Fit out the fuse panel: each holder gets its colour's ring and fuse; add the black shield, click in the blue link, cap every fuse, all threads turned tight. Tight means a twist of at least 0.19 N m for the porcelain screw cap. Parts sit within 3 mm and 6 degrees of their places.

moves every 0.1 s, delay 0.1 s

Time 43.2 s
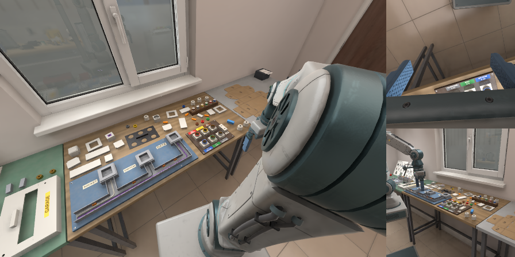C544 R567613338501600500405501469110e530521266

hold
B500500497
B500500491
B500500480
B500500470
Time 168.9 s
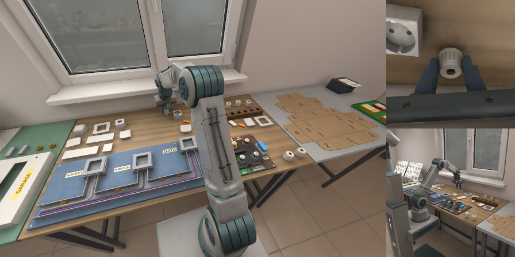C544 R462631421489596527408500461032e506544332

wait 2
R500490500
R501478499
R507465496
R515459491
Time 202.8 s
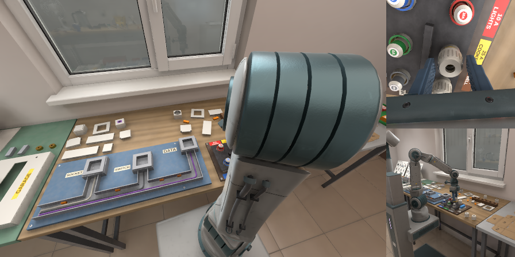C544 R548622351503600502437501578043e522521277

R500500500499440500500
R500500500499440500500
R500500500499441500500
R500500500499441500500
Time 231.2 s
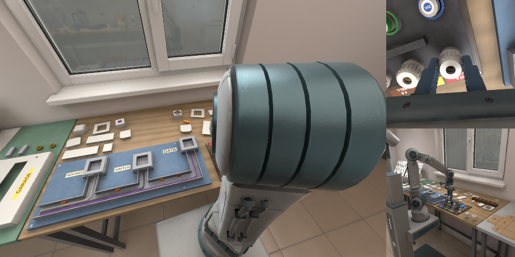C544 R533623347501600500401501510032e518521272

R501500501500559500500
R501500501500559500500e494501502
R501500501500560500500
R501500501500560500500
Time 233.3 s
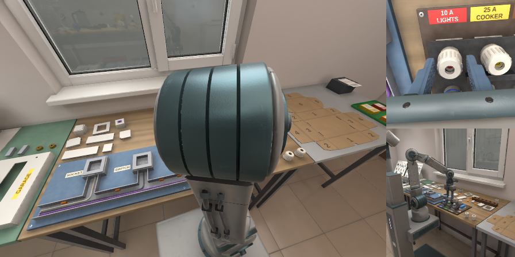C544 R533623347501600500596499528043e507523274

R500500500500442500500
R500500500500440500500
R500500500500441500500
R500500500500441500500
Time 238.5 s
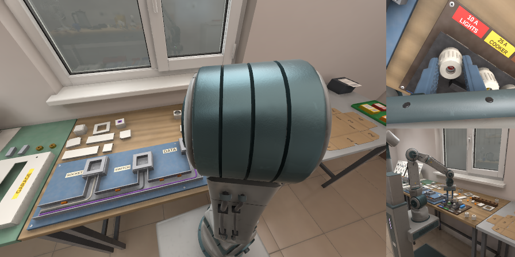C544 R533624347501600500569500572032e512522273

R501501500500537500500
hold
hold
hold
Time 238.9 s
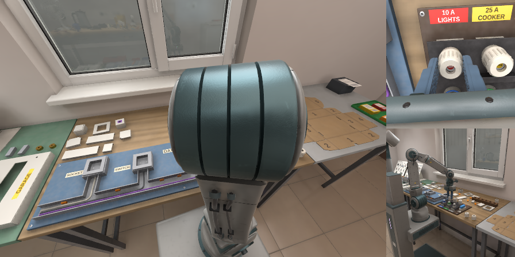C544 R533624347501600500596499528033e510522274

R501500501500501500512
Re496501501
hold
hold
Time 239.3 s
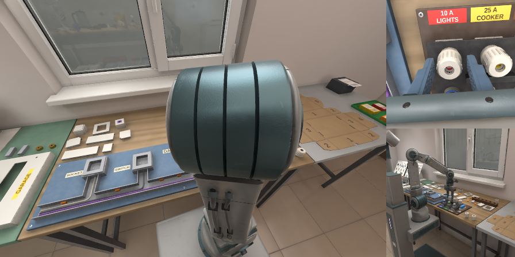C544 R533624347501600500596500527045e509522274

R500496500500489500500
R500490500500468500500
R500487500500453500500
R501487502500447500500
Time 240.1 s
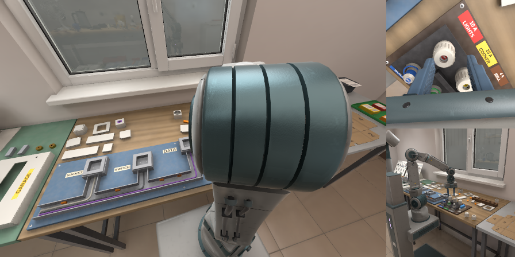C544 R534617350501600500517500599045e514521272

R509498515500455499500
R513498520500472498500
R518499529500487498500
R523499538501495498500
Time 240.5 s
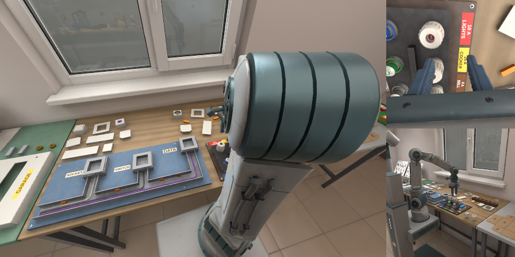C544 R539616357503600500462501592045e522521277

R526500543502499497500
R528500545502500496500e539509535
R528500546502500496500
R529500546502501496500
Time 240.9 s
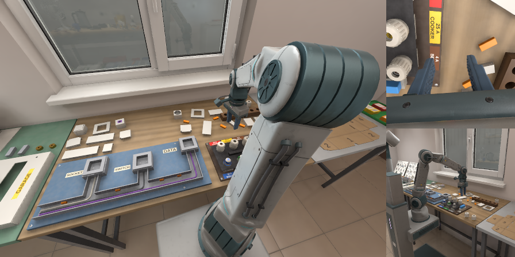C544 R551616376507600502459501591045e538523292

R527500546502501496500
R527500546502500496500
R528500546502500496500
R528500546503500496500
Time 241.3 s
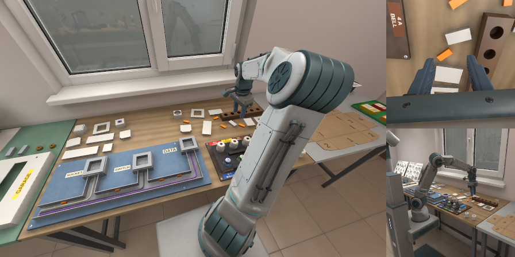C544 R563616396512599504460501592045e551531308

R528500546503500496500
R528499546502500496500e515528535
R527499546502500496500e513531537
R528500546502500496500e509534538
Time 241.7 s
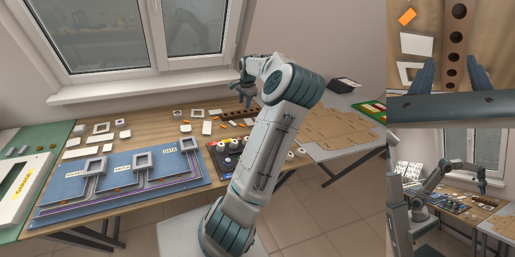C544 R576616416518598507460501592045e558542324

R526503545502499497500
R525506543502500497500
R521511535
R513516523
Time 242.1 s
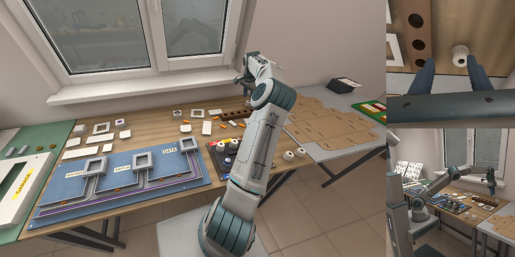C544 R588618434522597509461501592045e560559341

R507514512501499499500
R502506504
hold
hold
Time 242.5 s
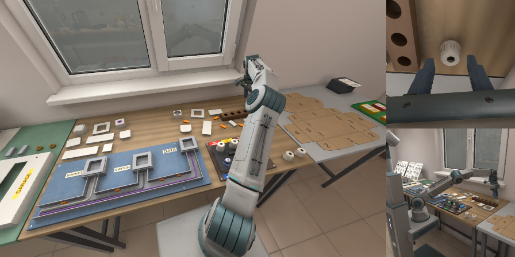C544 R590622439523597510460500592045e560567347

hold
R502507501
R504515502
R505519502
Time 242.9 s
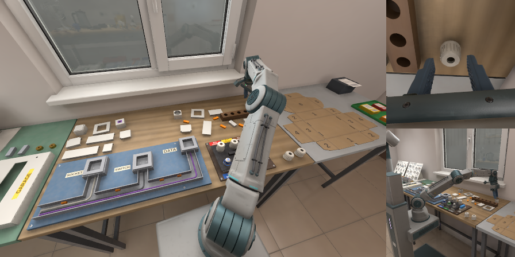C544 R591624439523597510460500592045e561567347

R504517501
R502512501
R502508501
R501504500
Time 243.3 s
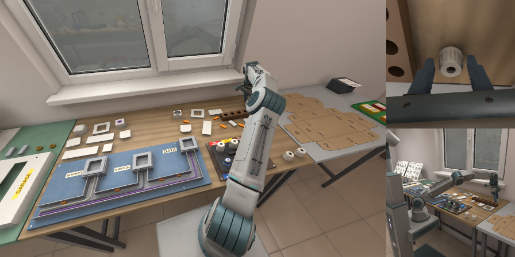C544 R592631440523597510460500592045e562570348

hold
hold
R499500500500500500460
R500500500500500500460
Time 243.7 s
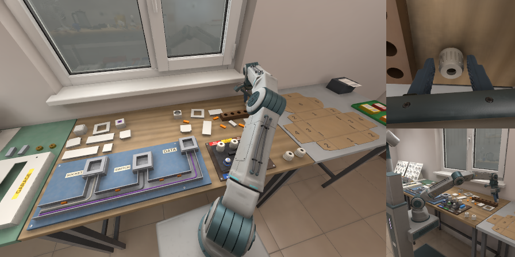C544 R593631440523597510460500592045e562570348

R500499500500500500467
hold
hold
hold
R500490500
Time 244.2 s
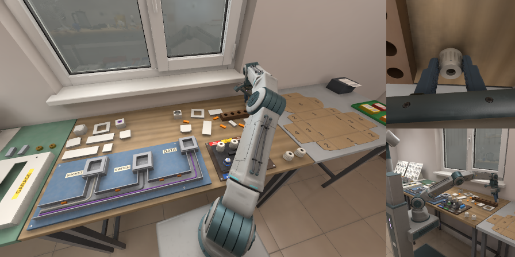C544 R593631440523597510460500592033e562570348

R500478499
R498466493
R497460485e500478485
R495463471
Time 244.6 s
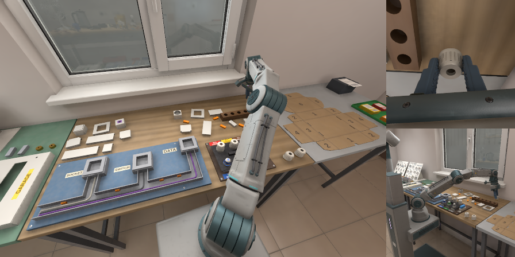C544 R592621438523597510460500592033e561567347

R493472459
R490483451
R489493448
R490499447
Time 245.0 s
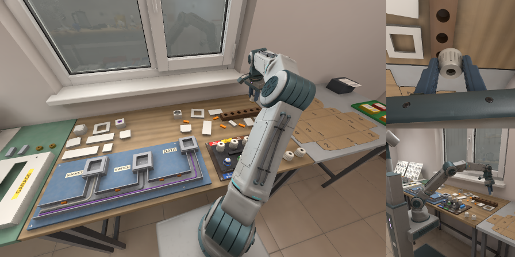C544 R588610420523597510460500592033e561549331

R490500446e490468454
R489500447e487472455
R490500447
R489500447
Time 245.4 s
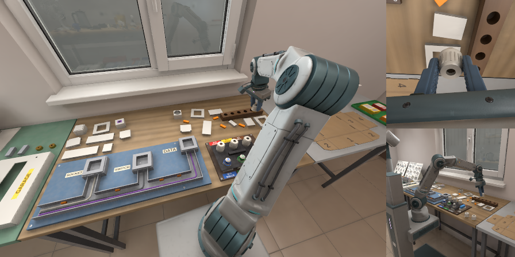C544 R584610397523597510460500592033e556533310

R489500447
R490500447
R490500448
R490500448
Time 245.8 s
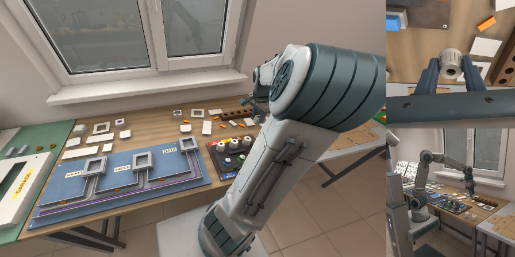C544 R579611374523597510460500591033e543524292

R490499450
R492499456
R493500465499497500500
R495501476499482500500
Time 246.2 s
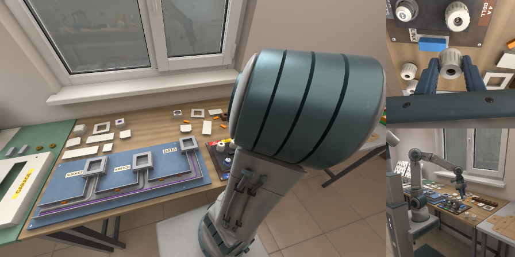C544 R575611354523597510459500591033e524521278

R496500485499464501500
R496500491500454501500
R496500494500451500500
R496501495500449499500
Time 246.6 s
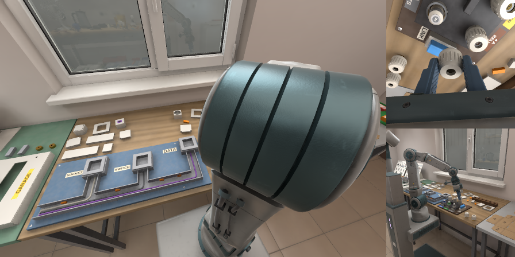C544 R573611347514597520418500557033e517521270

R496500495500447500500e506499499
R496501493500445500500
R496501492500445500500
R495501492500444500500
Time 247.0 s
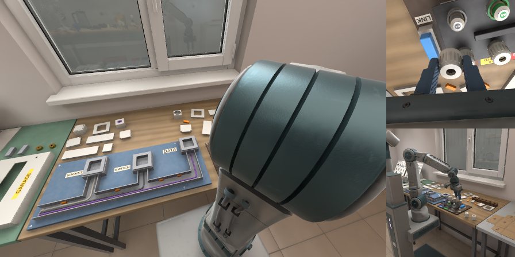C544 R571611344496597524402500481033e519521269

R495501492500444500500
R496501491500444500500
R497501490500444500500
R498502490500444500500
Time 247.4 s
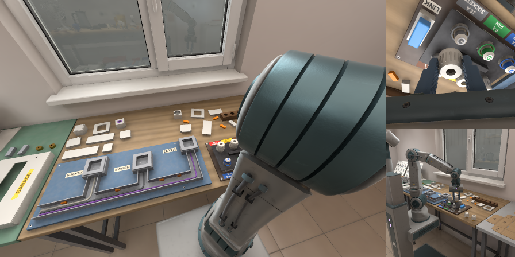C544 R569612341480597512448500414033e526521273

R498503489500444500500
R499504491500444500500
R500506493500445500500
R501505496501462500500
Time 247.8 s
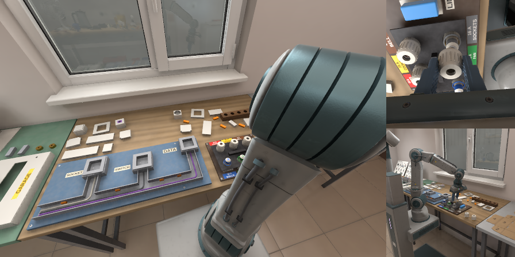C544 R568613337477597492529499404033e531521278

R500503498501484500500
hold
hold
R500501501
R500503501500500500500
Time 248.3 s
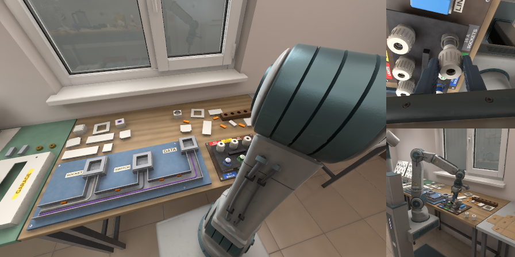C544 R568614336480597488552500414033e531521280

R500507501
R500510500
R500511500
R500511500
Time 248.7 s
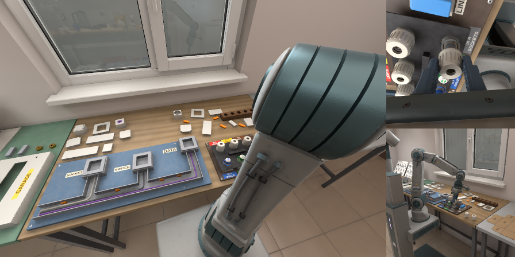C544 R568617336480597488552500415033e532521281

R500510500
R500507500500504500500
R500504500500525500500
R500502501500547500500
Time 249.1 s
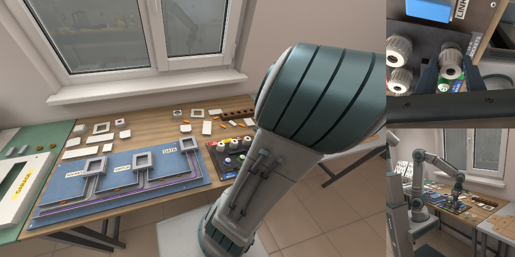C544 R568621336479597488550500413033e534521282

R500502501500557500500
R500502501500560500500
R500502501500560500500
R501502501500560500500e480499482
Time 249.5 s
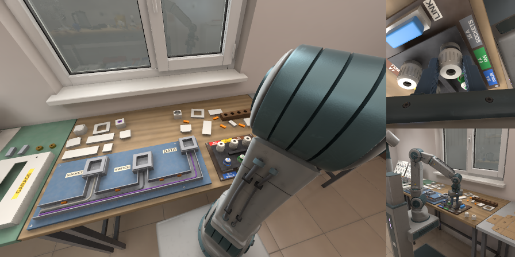C544 R568622336477597506475500403032e530521277

R501502501500560500500
R501502501500560500500
R501502501500559500500
R501502501500558500500
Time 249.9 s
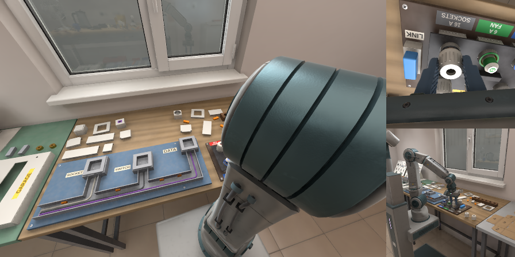C544 R568622336491597522409501459032e521521269

R501502501500556500500e477503497
R501502500500555500500
R501502500500555500500
R501502500500555501500
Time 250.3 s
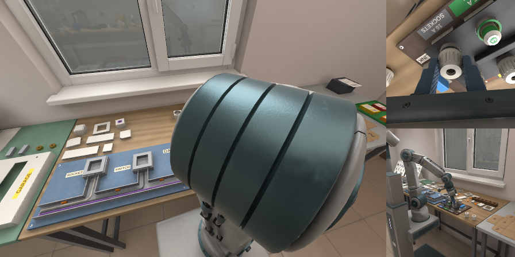C544 R568622336511597522409501540032e511522266

R501502500500555500500e486502518
R501502500500554500500
R501502500500555500500
R501502500500558500500e503500525
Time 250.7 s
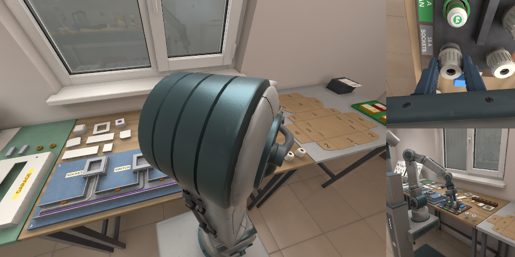C544 R568622336524597508467501594032e505523272

R501502500500559500500
R501502500500560500500e516499525
R501502500501559500500
R501501500501557500500e520499520
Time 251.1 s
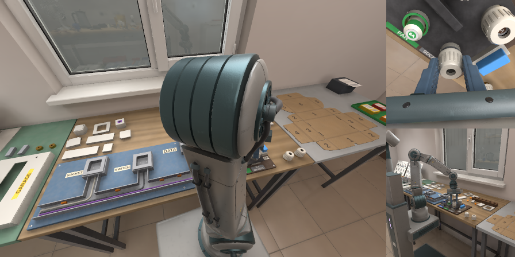C544 R568622336521597487551500586032e508523283

R501501500501556500500
R501501500501556500500
R501501501500553500500
R501501501500533499500
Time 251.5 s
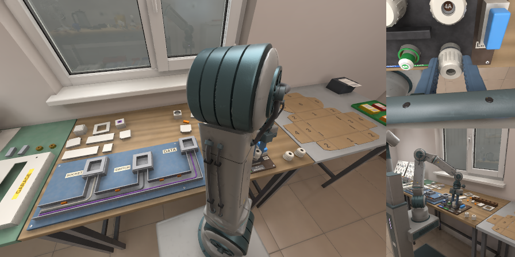C544 R568623336505597476598500519032e513524292

R501501501500512499500
hold
hold
R501501501500500500511
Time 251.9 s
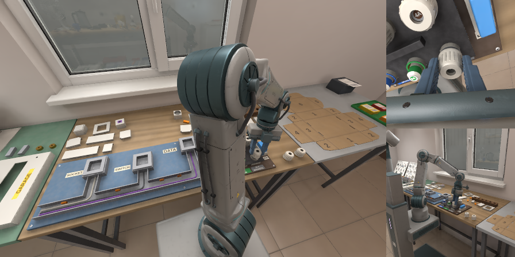C544 R568623336498597476599500490032e511525299

hold
hold
hold
R500499499501488500500e507496486
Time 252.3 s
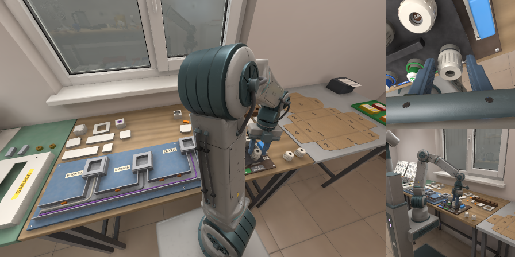C544 R568623336498597476599500490043e511526299

R500499499503467500500e512491470
R500499499504453501500e505493469
R499500500504448501500
R499500501504447502500
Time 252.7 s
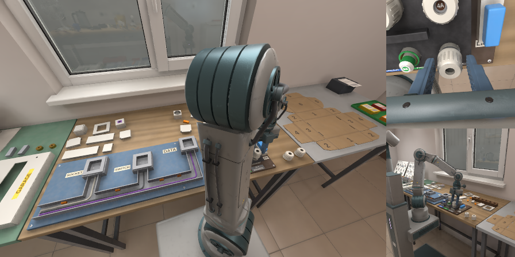C544 R568622336506598480595500531043e513523290

R500500500503446503500
R500500500502446503500
R500500500501445503500e495499488
R500500499500445503500
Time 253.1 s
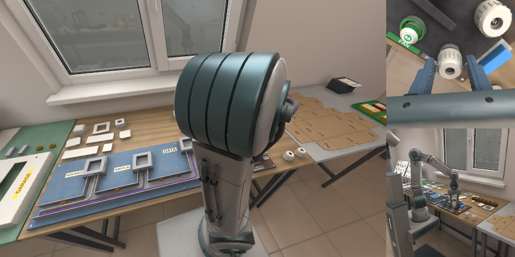C544 R568622336513599493543500590043e511522281

R500500500500445504500
R500500500499445504500
R500500500499445503500
R500500500499445502500
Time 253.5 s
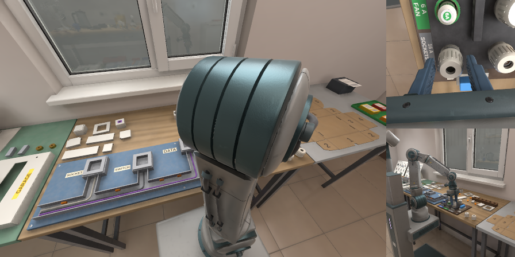C544 R568622336509600503463501593043e513522276

R500500500498445501500
R500500501498445501500
R500500500498445501500
R500500500498445500500
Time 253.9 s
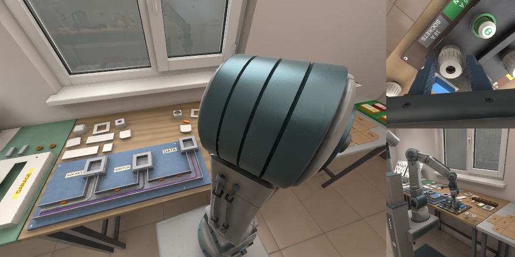C544 R568622336503600505407501536043e518521274

R500500500498445499500
R500500500498445499500
R500500500498445499500
R500500500499445499500e501500502
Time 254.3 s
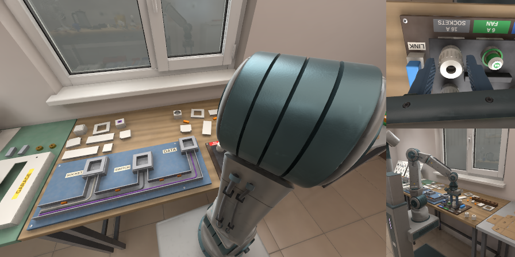C544 R568622336500600502410501455043e522521274

R500500500499445499500
R500500500500445499500
R500500500500445500500
R500500500500445500500
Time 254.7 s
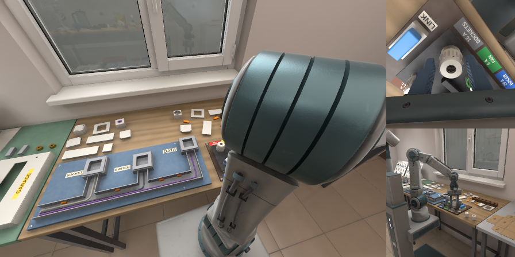C544 R568622336500600500472500404043e522521274

R500500500500445499500
R500500500500454499500
R500500500500475500500
R500500500500492500460
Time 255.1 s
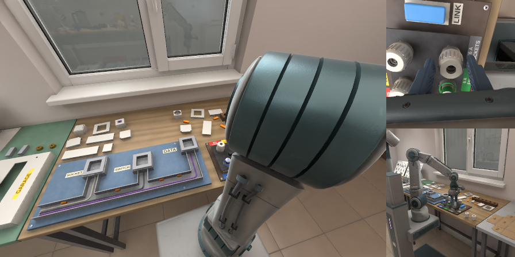C544 R568622336501600500548499412043e523521274

R500500500500499500460
R500500500500501500490
R500500500500501500490
R500500500500509500490
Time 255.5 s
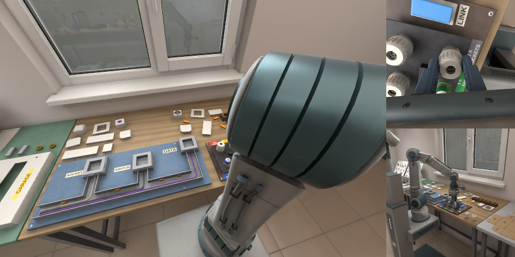C544 R568622336501600500553499416033e523521274

R500500500500532500500
R500500500500552500500
R500500500500559500500e496500503
R500500500500559500500
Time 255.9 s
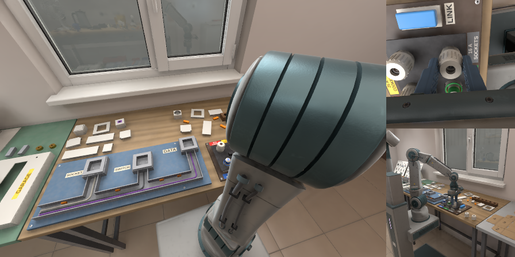C544 R568622336501600500513500401033e523521274

R500500500500560500500
R500500501500560500500
R500500501500560500500
R500500501500559500500
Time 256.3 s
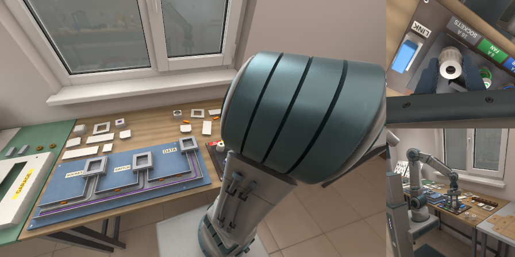C544 R568623336501600500431500428033e522521275

R500501501500559500500
R500501501500560500500
R500501501500560500500e496501504
R500501501500560500500
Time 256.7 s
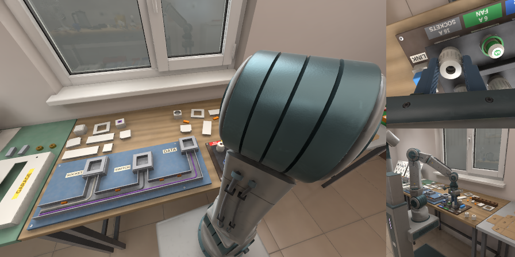C544 R568623336501600500400501508033e522521275

R501501501500560500500
R501501501500560500500
R501501501500560500500
R501501501500559500500
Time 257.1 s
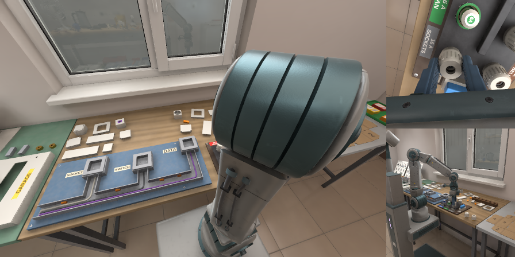C544 R568623336501600500445501583033e520521276

R501500501500559500500
R501500501500560500500e496500504
R501500500500560500500
R501500500500560500500
